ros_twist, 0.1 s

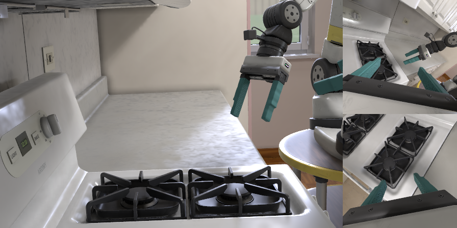R 420 260 1071, 37 36 -85, 71 -71 0, 80. L 293 472 1183, 67 -66 -35, -61 -75 24, 110. Camera 593 1373 1307, 2 -98 -20, -100 -1 -5

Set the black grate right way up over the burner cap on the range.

finished: true
